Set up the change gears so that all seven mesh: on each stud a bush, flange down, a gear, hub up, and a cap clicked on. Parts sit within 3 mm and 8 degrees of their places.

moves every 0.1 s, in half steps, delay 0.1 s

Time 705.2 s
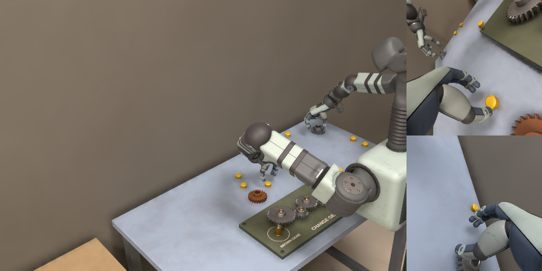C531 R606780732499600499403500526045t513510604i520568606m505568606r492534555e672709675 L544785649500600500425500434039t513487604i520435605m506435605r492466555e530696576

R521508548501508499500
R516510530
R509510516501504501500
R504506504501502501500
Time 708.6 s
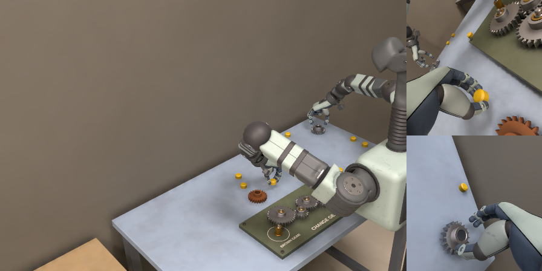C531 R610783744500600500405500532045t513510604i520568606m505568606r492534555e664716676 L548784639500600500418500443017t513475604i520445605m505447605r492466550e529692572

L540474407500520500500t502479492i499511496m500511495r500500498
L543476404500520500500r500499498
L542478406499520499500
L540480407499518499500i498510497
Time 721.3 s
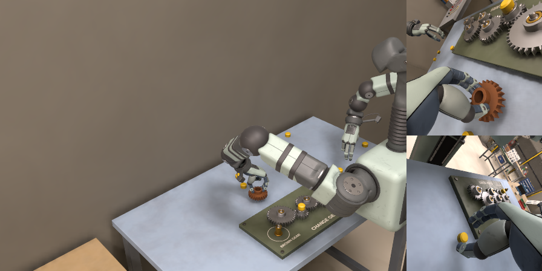C531 R627777671498600500452499412040t512513604i520566605m505566605r492534555e691695668 L532785629500600500405500467024t513480604i520443605m506443604r492466550e526693569

R536508604501516499500 L516462423500498500500
R537506603501516499500 L519468407
R537508603501516499500 L521474398500498500500r500499498
R535508601501516499500 L524480395499498499500
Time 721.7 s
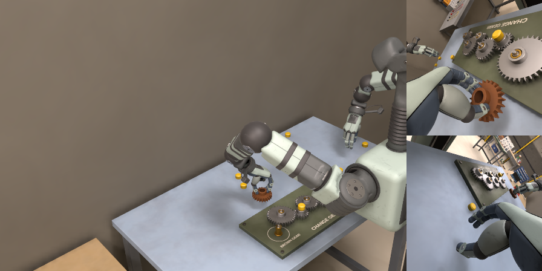C531 R635779693499600500442499418040t512513604i520566605m505566605r492534555e686696670 L535777615500600500406500466024t513480604i520443605m506443604r492465548e526682555

R533510592501516499500 L524484395499496499500
R529510582501514499500e460538518 L521486398
R525512568501512499500 L519490407
R521512551501508499500 L518494417
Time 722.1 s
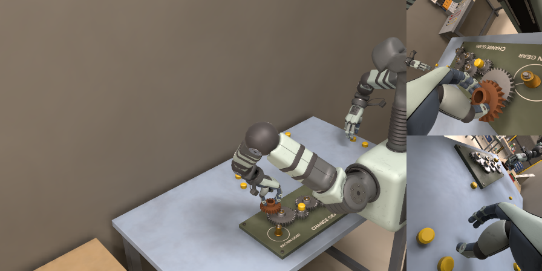C531 R641781713499600500433499425040t512513604i520566605m505566605r492534555e676702673 L541774593500600500407500464024t513480604i520443605m506443604r492464547e529674538

R513514533500506500500 L515498433500498500500
R508512518500504500500 L513502447
R503508505 L508508464
L504512477e495506493
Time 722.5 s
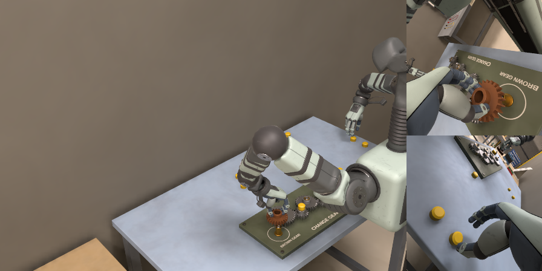C531 R644784722500600499430499429040t512513604i520566605m505566605r492534555e672711676 L544773579500600501407500463024t513480604i520443605m506443604r492464547e532671527

L502508489497500500500e494508497
L500502494e496504502
R501498499 Le497500503
hold
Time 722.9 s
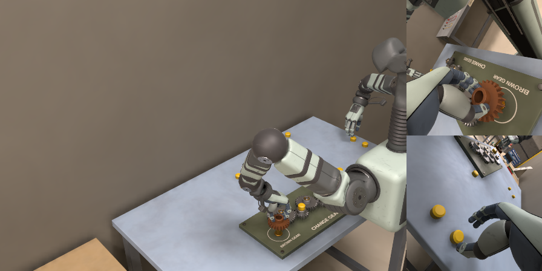C531 R644784722500600499430500429040t512513604i520566605m505566605r492534555e672711676 L545775576500600500407500463024t513480604i520443605m506443604r492464547e532672526

hold
Lt503478493m499510497r500499500
hold
R500496497
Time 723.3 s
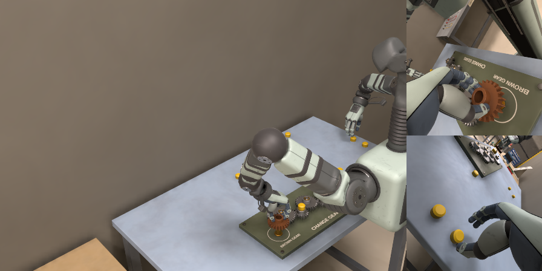C531 R644784722500600499430500429040t512513604i520566605m505566605r492534555e672712676 L545775576500600499407500463024t513480604i520443605m505444605r492464547e532671526

hold
hold
hold
L503504500500506497500
L501510501500514494500
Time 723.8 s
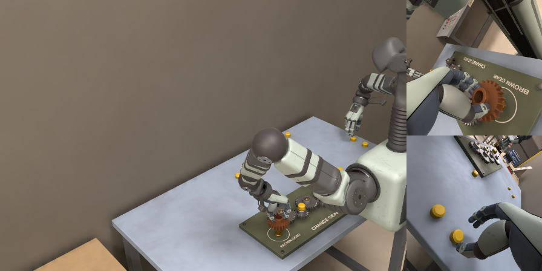C531 R644784722500600499430500429040t512513604i520566605m505566605r492534555e672711676 L545775576500600499407500463024t513480604i520443605m505444605r492463547e532671526

R500498497 L501514501
L500514500
L501514499
L501516496
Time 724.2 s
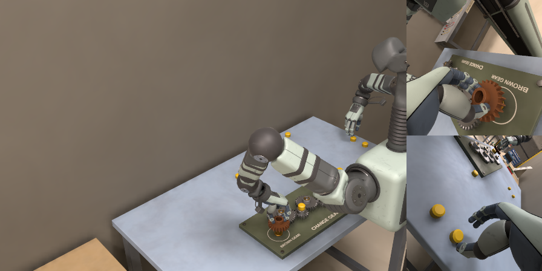C531 R644784722500600499430500429040t512513604i520566605m505566605r492534555e672711676 L545778577503600499405502469024t513480604i520443605m505444605r492463547e530673530

R501498496 L500514497
L500510497
L501504499
hold
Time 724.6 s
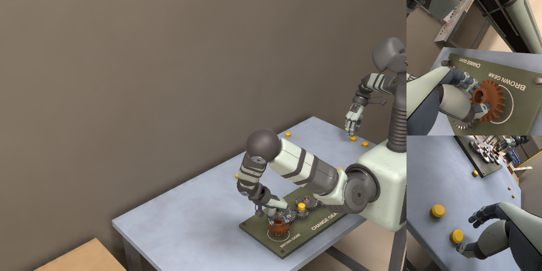C531 R644784722500600499430500429040t512513604i520566605m505566605r492534555e672711676 L545781577503600499405502469024t513480604i520443605m505444605r492463547e528675532

hold
hold
L500502497500502500500
L500506497
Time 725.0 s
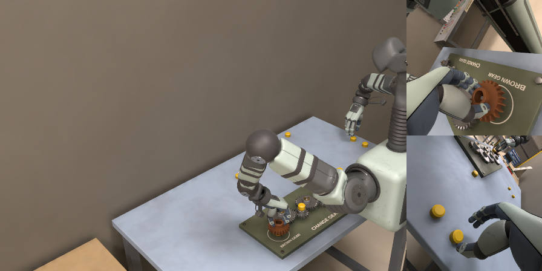C531 R644784722500600499430500429040t512513604i520566605m505566605r492534555e672711676 L545781577503600499405502469024t513480604i520443605m505444605r492463547e528675532

L501512499500502500500
L501518499
L500518497
L500516497
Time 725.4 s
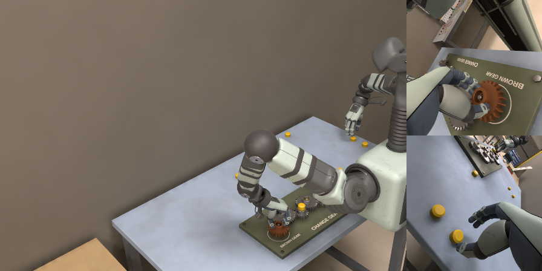C531 R644784722500600499430500429040t512513604i520566605m505566605r492534555e672711676 L545783577503600499405502470024t513480604i520443605m505444605r492463547e527677534

Lt501478493m500509497
L501502499
hold
hold
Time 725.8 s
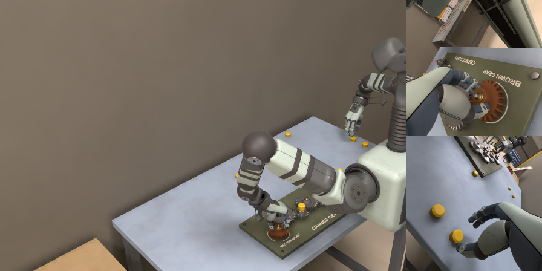C531 R644784722500600499430500429040t512513604i520566605m505566605r492534555e672711676 L545786577503600499405502470024t513480604i520443605m505444605r492463547e526678535

R503516497t500502500i500498500m500499500 Lt501483496i499509498m500507498
R503534497t500505500i500495500m500495500 L500498497t500494499i500503499m500502499
R503538497i500495500 L501496499t500501500i500499500m500499500
R501528499t500505500i500495500m500495500 L501494499
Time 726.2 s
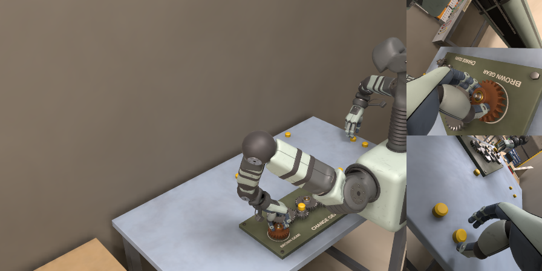C531 R644788722500600499430500429037t512515604i520564605m505564605r492534555e671714676 L545785577503600499405502470025t513480604i520442605m505443605r492463547e526678535

R501514499t500504500i500495500m500495500 L500486497t500501500i500499500
R500506497t500504500i500495500m500495500 L500478500i500499500m500499500
Rt500504500i500495500m500495500 L496472513501496501500t500502500i500497500m500497500
R501500496501498501500t500504500i500494500m500495500 L489474533501492501500t500505500i500495500m500493500r500501502
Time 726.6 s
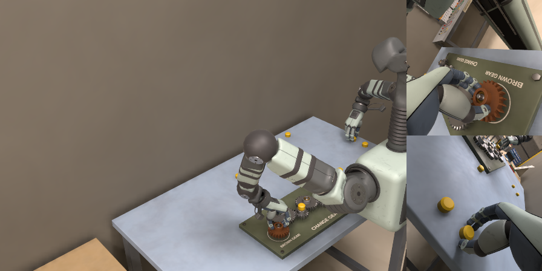C531 R644792722500600499430500429025t512520605i520558605m505558605r492534555e671717676 L545783577503600499405502470028t513483604i520441605m505442605r492463547e527676534

Rt500505500i500494500m500495500 L481482561500486500500t500504500i500495500r500502505
R500498497501498499500t500504499i500498499m500499499 L473492584500480500500r500502505
Rt501513496i499495498m500496498r500500499 L469498598500478500500r500502506
R500498497500496500500t502521493i498492497m500492496r500500497 L468502605500476500500r500501504
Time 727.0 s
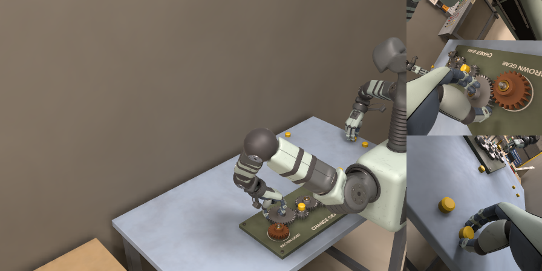C531 R644792722500600500431500428020t512521605i520554606m505554605r492534555e671717676 L541779589502600499408502461038t513486604i520436605m505435605r492465551e526677537

R501490499t503523492i498489496m500490496 L468504608501476501500
R501478496i498488496m500489495 L468504608500474503500
R495466485r500500498 L466502607501474501500r500500501
R488460471r500500498 L468502605501476501500
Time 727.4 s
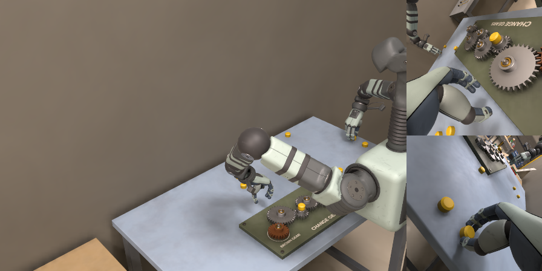C531 R644790723500600500432500427018t513524604i520554605m506555605r492534552e671716676 L533780612501600499416501445039t513487604i520435605m505435605r492466555e524684549

R476460452m499489496r500500498 L466504607501476501500
R468466434500498500500 L466504607501474501500
R460474416r500500498 L466504607501474501500
R454482405500498500500 L466504604501476501500
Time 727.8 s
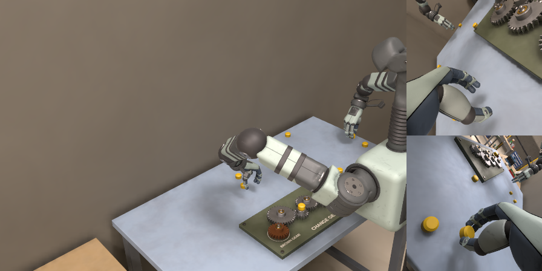C531 R640783714500600500432500426018t513524604i520554605m505554605r492534550e676703674 L526781635501600499427500431039t513487604i520435605m505435605r492466555e524692563

R449486398500496500500e535476485 L470506597501478501500
R449488395t502522492r500501498 L472508585503480503500
R447490394497496500500 L477510568503484503500
R447490394 L482512553501486501500
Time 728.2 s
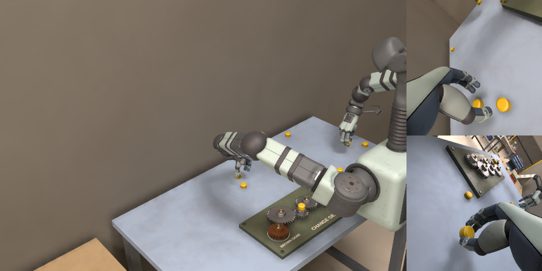C531 R630781694500600501434501425018t513524604i520554605m505554605r492534548e685696670 L519783655501600499439500421039t513487604i520435605m505435605r492466555e527704577

R446490395 L488512535501490501500
R448490397500498500500r500501500 L494512519501494501500
R449490395500496500500 L496508504
R447490394 L499502499
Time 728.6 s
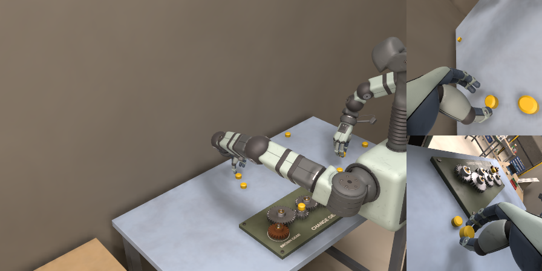C531 R619779672501600500435501424018t513524604i520554605m505554605r492535547e688695669 L516785664501600500445500416039t513487604i520435605m505435605r492466555e531712583

R448492397499498501500e469500507
R448492397499496501500e459500509
R448490397
R449490395
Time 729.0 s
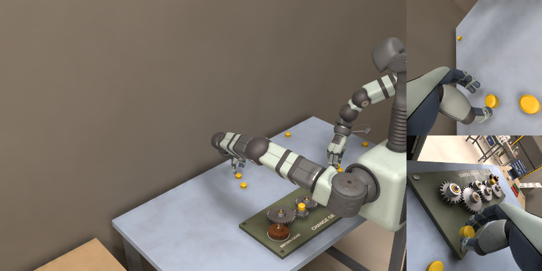C531 R609778651500600500437500422018t513524604i520554605m505554605r492536547e682694670 L516786664500600500446500416039t513487604i520435605m505435605r492466555e531713584

R449492395499498501500
R451492399499496501500
R455494409
R460496419500498500500
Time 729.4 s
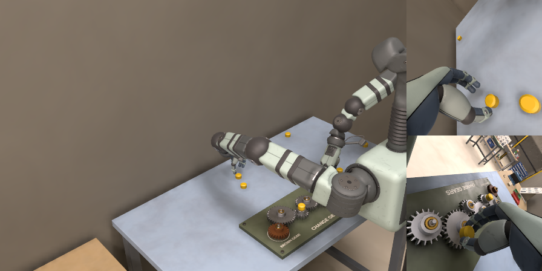C531 R598776629500600500439500421018t513524604i520554605m505554605r492536547e667691670 L516786664500600500446500416039t513487604i520435605m505435605r492466555e531713584

R467498432500498500500e436502494
R476500446e449506494
R485504463e463506496
R490506475499498501500e473506497
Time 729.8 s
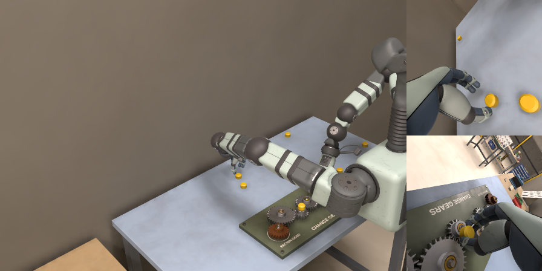C531 R591776615501600500440501420017t513524604i520554605m505554605r492536547e653690668 L516786664500600500446500416039t513487604i520435605m505435605r492466555e531713584

R495504488
hold
hold
hold
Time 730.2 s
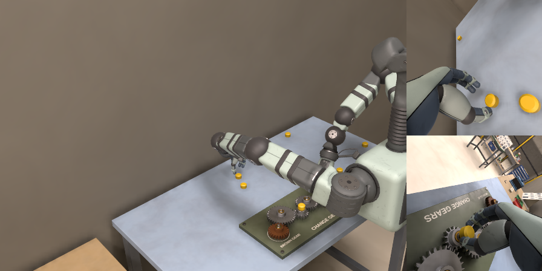C531 R589777612500600500440500420017t513524604i520554605m505554605r492536547e650690667 L516786664500600500446500416039t513487604i520435605m505435605r492466555e531713584

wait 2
R503500500 L503498497
R504500501
R503500500
hold
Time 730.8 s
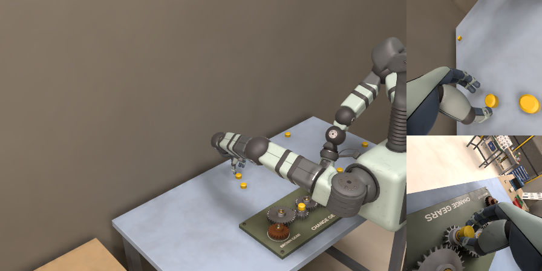C531 R590777612500600500440500420017t513524604i520554605m505554605r492536547e650690667 L516786664500600500446500416039t513487604i520435605m505435605r492466555e531713584

hold
R500502497506500503500
R501506496507500504500
R503510497506500503500
R503512497
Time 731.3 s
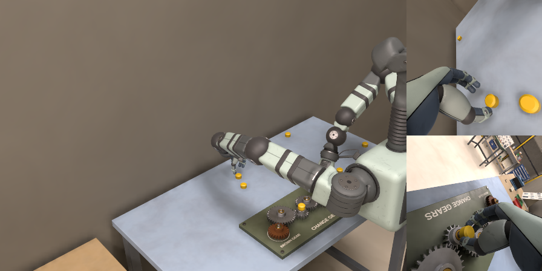C531 R589778612499600502440501420017t513524604i520554605m505554605r492536547e649690667 L516786664500600500446500416039t513487604i520435605m505435605r492466555e531713584

R501508499
hold
hold
hold
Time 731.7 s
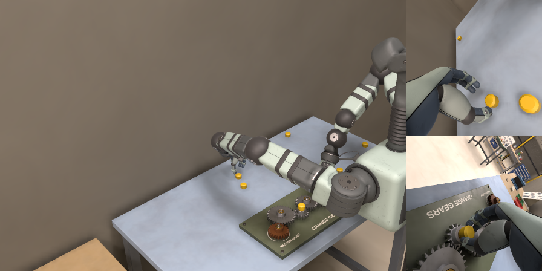C531 R590779612498600503440502420017t513524604i520554605m505554605r492536547e648691667 L516786664500600500446500416039t513487604i520435605m505435605r492466555e531713584

hold
R501508499t502525490i498487495m500488495
R501516499t502530486i497484494m499486493
R501516499t503531486m499485493
R503514500i497484494
R501514499
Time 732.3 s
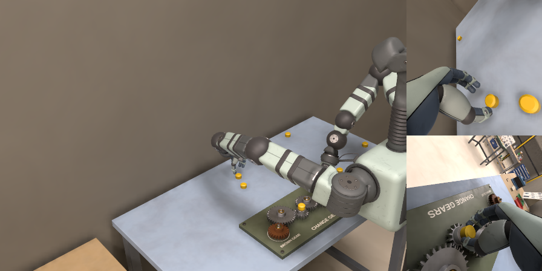C531 R590781612498600503440501420016t511525604i520553605m504553604r492536547e648692667 L516786664500600500446500416039t513487604i520435605m505435605r492466555e531713584

hold
R501506499
R503500500
hold
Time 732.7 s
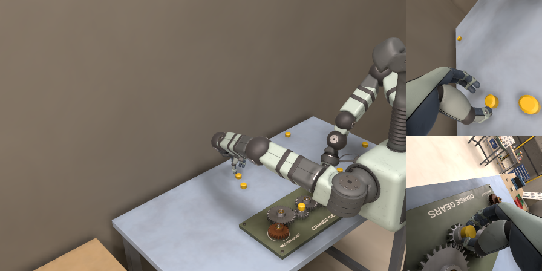C531 R590781612498600503440501420016t511524604i520552605m504552604r492536547e648692667 L516786664500600500446500416039t513487604i520435605m505435605r492466555e531713584

hold
R501498499
hold
R501498499
hold
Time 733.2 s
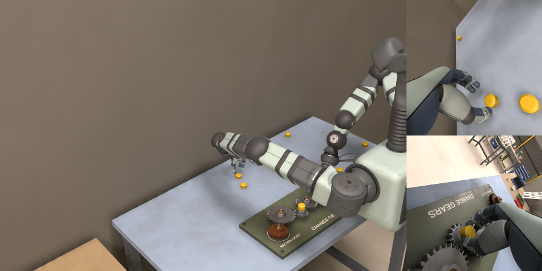C531 R590781612498600503440502420016t511524604i520553605m504553604r492536547e648692667 L516786664500600500446500416039t513487604i520435605m505435605r492466555e531713584

hold
Rt503517495i499492498m500493498
R501500499t500501500i500499500m500499500
Rt500499500i500501500m500501500
R501498499
R501490499t500500499i500501499m500501499
R501480501i500501500
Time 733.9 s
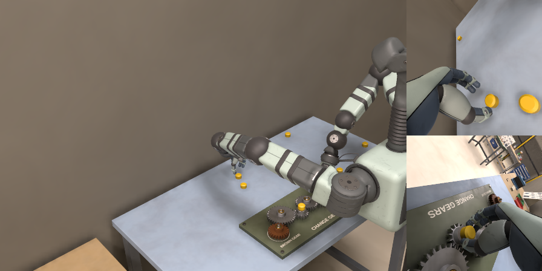C531 R590781612498600503440502420020t511522604i520555605m504554605r492536547e648692667 L516786664500600500446500416039t513487604i520435605m505435605r492466555e531713584

R508468509t500496500i500505500m500504500
R516464525t501492500i499509500m500510500r500499504
R528474547500498500500t501491501i500509500m501510501
R538486569499496499500t501494500r500499505 L504498498
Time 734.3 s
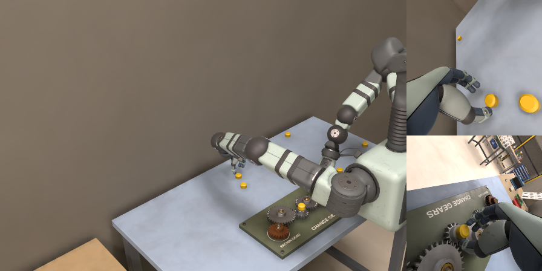C531 R591775614498600503440502420028t511519604i520559605m504559605r492535548e653688667 L516786664500600500446500416039t513487604i520435605m505435605r492466555e531713584

R546498587r500499504
R551506594499496499500r500499504e580522513
R553512593499496499500
R551512594499496499500
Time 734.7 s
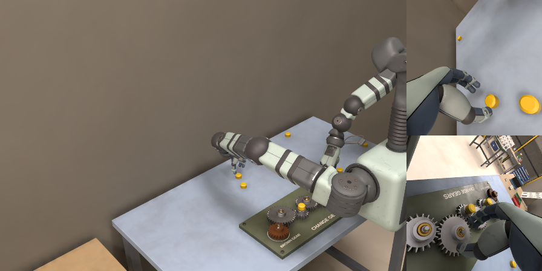C531 R599774631499600502442501418040t512513604i520565605m505565605r492534554e669690669 L516786664500600500446500416039t513487604i520435605m505435605r492466555e531713584

R549514592
R549516589499498499500
R544518580499496499500
R538520569
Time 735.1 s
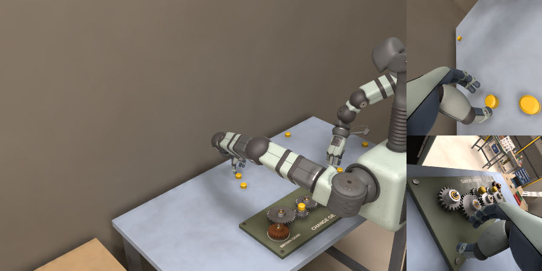C531 R610777651499600500444500417040t512513604i520565605m505565605r492534555e681693669 L516786664500600500446500416039t513487604i520435605m505435605r492466555e531713584

R530522554501498499500
R525522541
R516520525
R508516512
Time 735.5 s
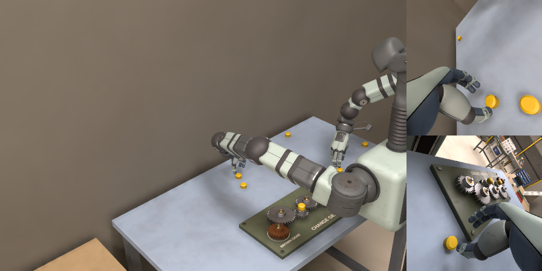C531 R616782664500600500446500416040t512513604i520565605m505565605r492534555e683695670 L516786665500600500446500416039t513487604i520435605m505435605r492466555e531713584

R502510504
hold
hold
hold
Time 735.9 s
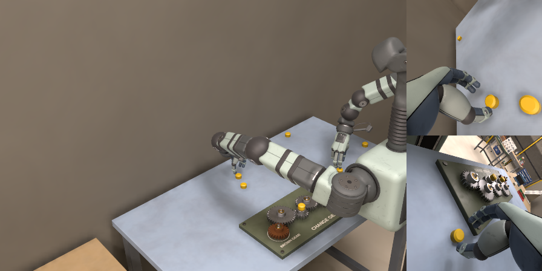C531 R617785666500600500446500416040t512513604i520565605m505565605r492534555e682696670 L516786664500600500446500416039t513487604i520435605m505435605r492466555e531713584

hold
hold
R500498494
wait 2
R500498497
hold
R500502497t500502500i500499500m500498500
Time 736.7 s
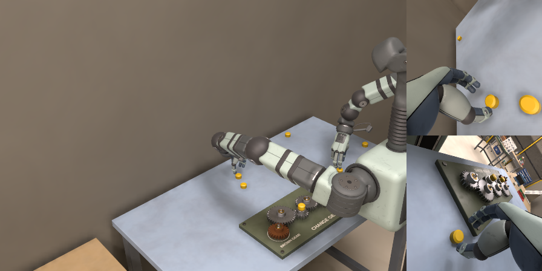C531 R617784665500600500445500416040t512513604i520565605m505565605r492534555e682695670 L516786664500600500446500416039t513487604i520435605m505435605r492466555e531713584

R501516499t500505500i500495500m500495500
R501532499
R501534499t500504500i500496500m500495500
R501528499t500504500i500496500m500495500
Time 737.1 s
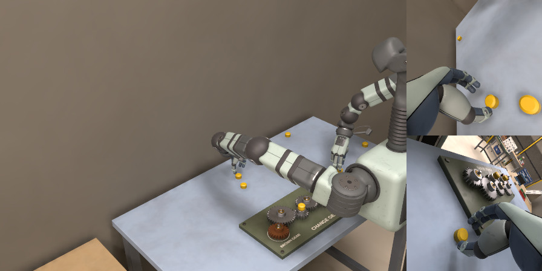C531 R617789665500600500446500416032t512517604i520561605m505561605r492534555e681697671 L516786664500600500446500416039t513487604i520435605m505435605r492466555e531713584

R499516499i500496500m500495500e489514506
R500508497500498500500t500503500i500496500m500495500e493512505
Rt500503500i500496500m500495500
R500498497500498500500t500503500i500496500m500495500
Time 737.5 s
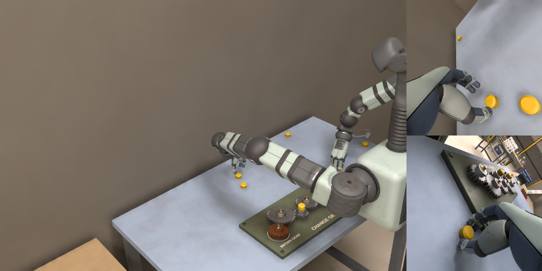C531 R617792666500600500446500416023t512520604i520557605m505555605r492534555e679700672 L516786664500600500446500416039t513487604i520435605m505435605r492466555e531713584

R500496497500498500500t500501500i500496500m500499500
R500498497500498500500t500499500i500495500
R501498499500498500500t500505500i499499500m500497499
R501498499500496500500t501514497i499496499m500493498r500500498
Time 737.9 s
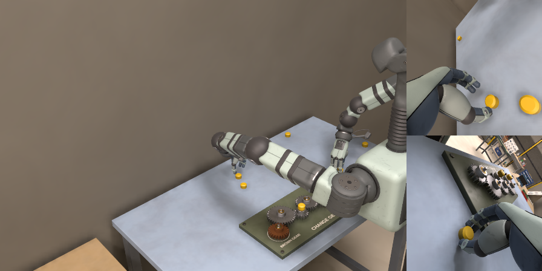C531 R617792665500600500447500415022t512519605i521553606m505554606r492534555e679700672 L516786664500600500446500416039t513487604i520435605m505435605r492466555e531713584

R500490497t502515496m500493497
R498482496t501512497r500500497
R495472488t501513497i499494498m500493497
R490466478t501515496i499492498m499492497r500500498
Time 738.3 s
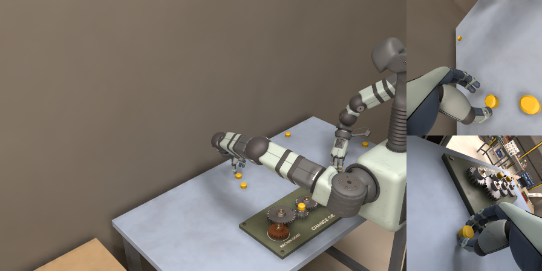C531 R617790665500600500449500414019t513522604i520554606m505553605r492534553e679699672 L516786665500600500446500416039t513487604i520435605m505435605r492466555e531713584

R479462460i499493497r500500498
R470462446500498500500r500500498
R461464430r500500498
R454468419500498500500
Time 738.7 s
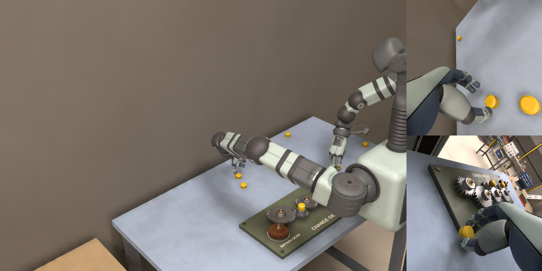C531 R612782657500600500449500414018t513522604i520553605m504552605r492534550e679695671 L516786664500600500446500416039t513487604i520435605m505435605r492466555e531713584

R453470412500498500500r500501498
R453474412500496500500e458490502
R456478420
R462484428
